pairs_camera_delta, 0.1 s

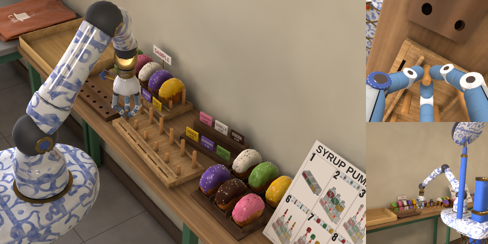R -187 -33 1866, -4 80 60, 84 -30 46, 8, tips 0 -13 146, 11 6 146, -10 5 146. Base. Camera 1170, 3 -79 -61

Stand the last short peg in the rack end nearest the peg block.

position x=+0 y=+0 z=+0 grip=+2 thumb thumb_x=+0 thumb_y=-2 thumb_z=+0 index index_x=+2 index_y=+1 index_z=+0 middle middle_x=-1 middle_y=+1 middle_z=+0 | base forward=+0 left=+0 turn_left=+0.0
